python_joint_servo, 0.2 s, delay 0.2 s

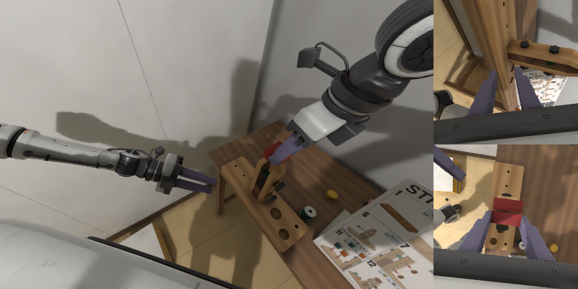R joints 116 38 -97 117 104 -77 33, 412 -80 280, 19 18 -97, 72 -70 1, 53. L joints 93 65 -137 118 13 20 150, 371 103 102, 19 -88 -44, 35 -36 86, 33. Torso joints 393. Base. Head 15 47. Camera 147 21 562, 66 18 -73, 26 -97 0
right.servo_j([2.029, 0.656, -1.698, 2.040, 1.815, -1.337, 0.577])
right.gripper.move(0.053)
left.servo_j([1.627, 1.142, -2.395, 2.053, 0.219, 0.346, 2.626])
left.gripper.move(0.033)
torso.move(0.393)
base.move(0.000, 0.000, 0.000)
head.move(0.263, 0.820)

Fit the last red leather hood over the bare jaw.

right.servo_j([2.018, 0.656, -1.706, 2.048, 1.798, -1.326, 0.584])
right.gripper.move(0.043)
head.move(0.262, 0.820)
